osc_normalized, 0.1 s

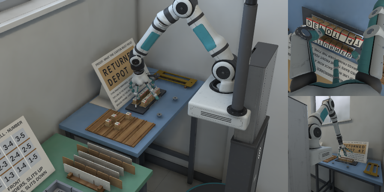R 535 -37 87, -1 -30 -96, 61 76 -24, 100, tips 0 -58 147, 109 -36 132, 34 47 147, -34 47 147, -113 -37 129. Base. Camera -392 1678 1220, 41 -76 -51, -88 -47 -1

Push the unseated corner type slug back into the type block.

[0.003, 0.002, -0.043, 0.000, 0.000, 0.000, -0.27, 0.000, 0.000, 0.000, 0.000, 0.000, 0.000, 0.000, 0.000, 0.000, 0.000, 0.000, 0.000, 0.000, 0.000, 0.000, 0.000, 0.000, 0.000]
